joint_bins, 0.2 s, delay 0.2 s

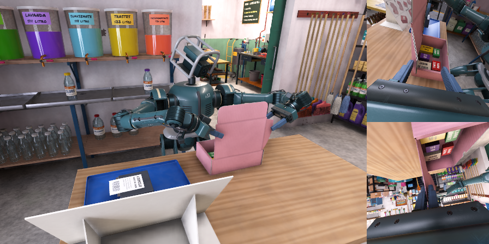R joints 94 39 -75 79 137 -69 -54, 526 -60 1042, -3 87 -49, -100 -4 -1, 6. L joints 92 65 -75 91 144 -76 -61, 470 213 1026, 3 -87 -49, -100 -3 -1, 71. Torso joints 254. Base. Camera 1210 -424 1429, -87 27 -40, 30 95 0

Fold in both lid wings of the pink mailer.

128 128 128 128 128 128 128 0 128 120 129 138 122 141 140 163 128 128 128 128
